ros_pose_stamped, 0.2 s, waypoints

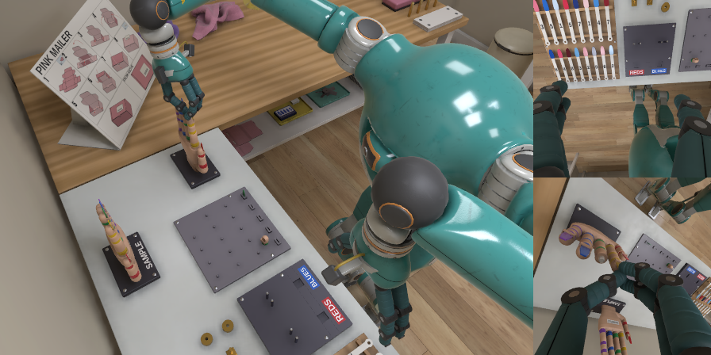R 499 -292 229, -11 21 -97, -65 72 23, 0, tips 0 -3 144, 12 4 145, -12 3 145. L 411 255 302, 0 0 -100, 0 -100 0, 126, tips 0 75 145, 12 -74 147, -12 -74 147. Base. Camera 641 397 851, -28 -55 -79, -90 44 1
right_pose: {position: {x: 0.4985, y: -0.2918, z: 0.2292}, orientation: {x: 0.353, y: -0.928, z: -0.117, w: 0.013}}
right_gripper: {position: 0.0000}
right_thumb: {thumb_x: 0.0000, thumb_y: -0.0033, thumb_z: 0.1437}
right_index: {index_x: 0.0115, index_y: 0.0040, index_z: 0.1447}
right_middle: {middle_x: -0.0115, middle_y: 0.0030, middle_z: 0.1449}
left_pose: {position: {x: 0.4111, y: 0.2546, z: 0.3020}, orientation: {x: -1.000, y: 0.000, z: 0.000, w: 0.000}}
left_gripper: {position: 0.1261}
left_thumb: {thumb_x: 0.0000, thumb_y: 0.0751, thumb_z: 0.1454}
left_index: {index_x: 0.0115, index_y: -0.0740, index_z: 0.1466}
left_middle: {middle_x: -0.0115, middle_y: -0.0740, middle_z: 0.1466}
base: {forward: 0.0000, left: 0.0000, turn_left: 0.000}

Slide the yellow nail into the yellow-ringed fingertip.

right_pose: {position: {x: 0.5003, y: -0.2927, z: 0.2292}, orientation: {x: 0.289, y: -0.949, z: -0.123, w: 0.027}}
right_gripper: {position: 0.0007}
right_thumb: {thumb_x: 0.0000, thumb_y: 0.0227, thumb_z: 0.1268}
right_index: {index_x: 0.0115, index_y: -0.0205, index_z: 0.1302}
right_middle: {middle_x: -0.0115, middle_y: -0.0181, middle_z: 0.1323}
left_pose: {position: {x: 0.4114, y: 0.2553, z: 0.3016}, orientation: {x: -1.000, y: 0.000, z: 0.000, w: -0.001}}
base: {forward: 0.0002, left: -0.0002, turn_left: 0.000}
